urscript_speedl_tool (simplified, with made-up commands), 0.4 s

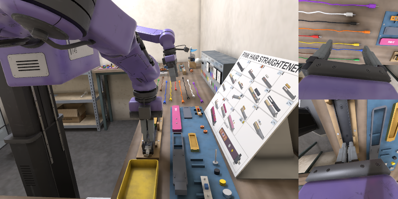R -22 299 535, 0 100 0, 99 0 -11, 9. L 124 227 1040, 16 99 -3, -24 0 -97, 94. Base. Camera 348, -2 32 95, 100 7 0

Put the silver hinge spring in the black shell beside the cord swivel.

right: speedl(in_tool([-0.002, 0.000, 0.026, 0.00, 0.00, 0.00]), a=5)
right: rq_move(255)
left: speedl(in_tool([0.000, 0.000, 0.000, 0.00, 0.00, 0.00]), a=5)
left: rq_move(0)
set_base([0.000, 0.000, 0.000])
